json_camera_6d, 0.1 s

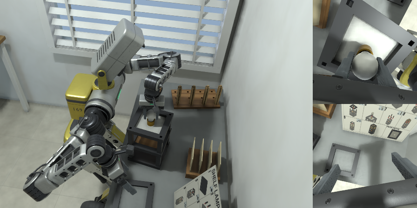R -102 279 1007, 46 68 58, 32 48 -82, 110. L -25 60 1293, -4 71 70, -100 -5 -1, 45. Base. Camera 1245, 5 -71 -70
{"right": {"position": [-0.102, 0.279, 1.007], "rotation": [0.831, -0.556, -0.002, 0.318, 0.479, -0.818], "gripper": 0.110}, "left": {"position": [-0.025, 0.060, 1.293], "rotation": [-0.025, 0.700, -0.713, -0.999, -0.049, -0.014], "gripper": 0.045}, "base": [0.000, 0.000, 0.000]}

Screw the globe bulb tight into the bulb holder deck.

{"right": {"position": [-0.102, 0.279, 1.008], "rotation": [0.831, -0.556, -0.003, 0.318, 0.479, -0.818], "gripper": 0.110}, "left": {"position": [-0.025, 0.059, 1.292], "rotation": [-0.025, 0.700, -0.713, -0.999, -0.049, -0.014], "gripper": 0.059}, "base": [0.000, 0.000, 0.000]}
